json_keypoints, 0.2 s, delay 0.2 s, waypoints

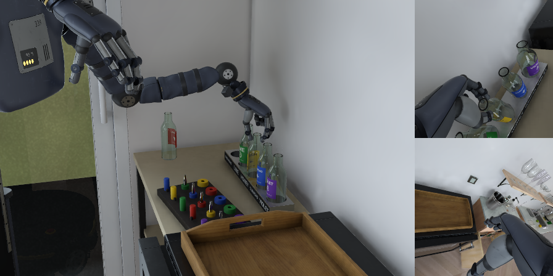R 456 -255 565, 0 0 -100, 100 0 0, 96, tips 15 -12 123, 21 106 124, 4 106 125, -13 107 122, -28 104 102. L 486 579 167, 0 0 -100, -98 -18 0, 23, tips 15 -26 125, 24 -63 126, 6 -64 126, -10 -40 66, -21 -39 60. Base. Camera 939 -1048 819, -33 87 -36, 93 36 0
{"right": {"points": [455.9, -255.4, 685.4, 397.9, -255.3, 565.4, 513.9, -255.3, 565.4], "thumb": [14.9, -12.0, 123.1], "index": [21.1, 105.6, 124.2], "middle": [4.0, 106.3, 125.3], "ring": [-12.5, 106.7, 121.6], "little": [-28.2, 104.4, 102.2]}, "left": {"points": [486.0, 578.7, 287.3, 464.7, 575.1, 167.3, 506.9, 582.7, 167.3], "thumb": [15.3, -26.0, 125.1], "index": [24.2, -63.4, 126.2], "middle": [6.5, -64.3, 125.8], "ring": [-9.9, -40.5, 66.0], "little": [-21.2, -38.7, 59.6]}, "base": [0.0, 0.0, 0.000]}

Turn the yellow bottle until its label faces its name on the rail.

{"right": {"points": [455.8, -255.1, 685.6, 397.8, -255.1, 565.6, 513.8, -255.1, 565.6]}, "left": {"points": [485.6, 579.4, 287.0, 472.7, 577.3, 167.0, 497.9, 581.8, 167.0], "thumb": [16.2, -41.3, 121.0], "index": [23.2, -55.4, 123.9], "middle": [6.5, -58.5, 123.9], "ring": [-9.9, -40.5, 63.0], "little": [-20.7, -38.8, 56.6]}}
